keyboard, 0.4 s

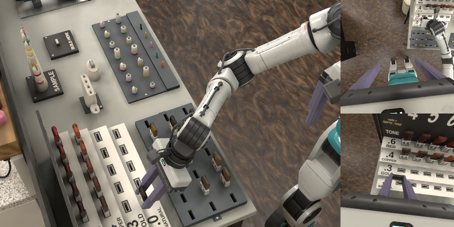R -55 1109 538, -46 87 -19, -39 0 92, 33. L 305 693 437, 0 100 0, -56 0 83, 128. Camera 1991, 1 81 59, 100 -1 0

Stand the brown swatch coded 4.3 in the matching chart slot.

R> a41 f6 s1 x33
